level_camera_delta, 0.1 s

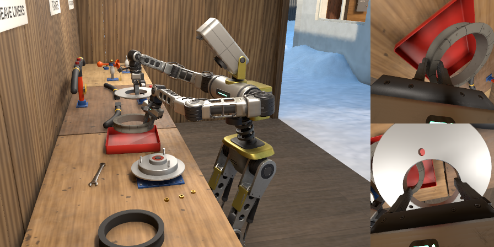R -273 504 1934, 0 100 0, -20 0 98, 104. L -195 622 1733, -32 92 22, -74 -39 55, 26. Base. Camera 753, 0 33 94, 100 0 0

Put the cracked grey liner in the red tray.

R501496499500500500506 L499514501501500502474 B500500500
